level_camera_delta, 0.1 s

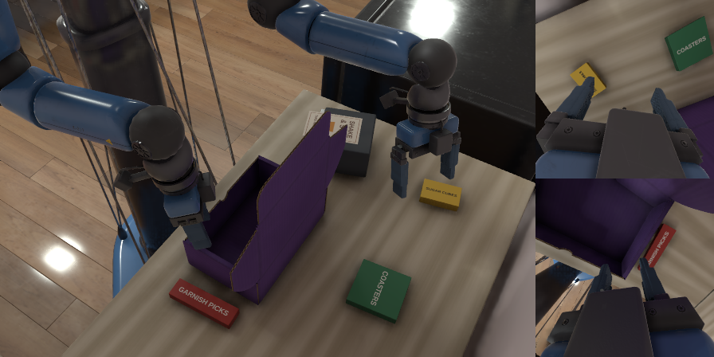R -128 737 502, 16 99 -5, 11 -6 -99, 47. L 267 740 605, 10 96 -27, -90 -3 -43, 94. Base. Camera 857, -2 77 64, 100 2 0

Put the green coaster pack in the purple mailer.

R503506475503522502500 L477511454499530497500 B500500500
